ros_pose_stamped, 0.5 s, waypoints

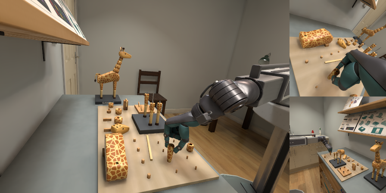R 644 323 70, 6 7 -100, 77 -64 0, 3, tips 15 32 122, 16 65 123, 6 34 81, -8 30 73, -17 31 65. Camera 732 745 354, 4 -96 -28, -99 -7 10
pose: {position: {x: 0.6441, y: 0.3232, z: 0.0696}, orientation: {x: -0.903, y: -0.427, z: -0.043, w: 0.020}}
gripper: {position: 0.0027}
thumb: {thumb_x: 0.0151, thumb_y: 0.0317, thumb_z: 0.1218}
index: {index_x: 0.0155, index_y: 0.0648, index_z: 0.1225}
middle: {middle_x: 0.0065, middle_y: 0.0339, middle_z: 0.0807}
ring: {ring_x: -0.0083, ring_y: 0.0298, ring_z: 0.0731}
little: {little_x: -0.0174, little_y: 0.0313, little_z: 0.0649}

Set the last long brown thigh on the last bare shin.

pose: {position: {x: 0.6479, y: 0.3074, z: 0.1147}, orientation: {x: -0.903, y: -0.427, z: -0.043, w: 0.020}}
gripper: {position: 0.0000}
thumb: {thumb_x: 0.0159, thumb_y: 0.0364, thumb_z: 0.1207}
index: {index_x: 0.0158, index_y: 0.0616, index_z: 0.1222}
middle: {middle_x: 0.0066, middle_y: 0.0332, middle_z: 0.0790}
ring: {ring_x: -0.0082, ring_y: 0.0295, ring_z: 0.0700}
little: {little_x: -0.0166, little_y: 0.0314, little_z: 0.0640}
